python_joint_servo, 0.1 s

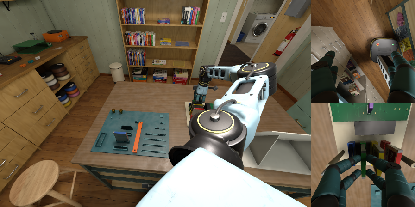R joints 71 106 -102 66 -71 66 17, 204 -717 114, 0 2 -100, -48 88 2, 8, tips 19 -11 130, 19 13 131, -19 13 131, -19 -12 131. L joints 98 104 -96 139 -90 93 -55, 299 357 230, 0 0 -100, 0 -100 0, 112, tips 19 66 131, 19 -66 131, -19 -66 131, -19 66 131. Torso joints 757. Base. Head -55 44. Camera 98 -68 661, 41 -59 -70, -82 -57 0
right.servo_j([1.238, 1.850, -1.778, 1.159, -1.240, 1.146, 0.293])
right.gripper.move(0.008)
right.move_thumb(0.019, -0.011, 0.130)
right.move_index(0.019, 0.013, 0.131)
right.move_middle(-0.019, 0.013, 0.131)
right.move_ring(-0.019, -0.012, 0.131)
left.servo_j([1.717, 1.810, -1.682, 2.422, -1.573, 1.615, -0.957])
left.gripper.move(0.112)
left.move_thumb(0.019, 0.066, 0.131)
left.move_index(0.019, -0.066, 0.131)
left.move_middle(-0.019, -0.066, 0.131)
left.move_ring(-0.019, 0.066, 0.131)
torso.move(0.757)
base.move(0.000, 0.000, 0.000)
head.move(-0.958, 0.769)

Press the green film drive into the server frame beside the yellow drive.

right.servo_j([1.238, 1.851, -1.778, 1.163, -1.241, 1.144, 0.296])
right.gripper.move(0.009)
right.move_thumb(0.019, -0.012, 0.130)
right.move_index(0.019, 0.012, 0.130)
right.move_middle(-0.019, 0.012, 0.131)
right.move_ring(-0.019, -0.013, 0.131)
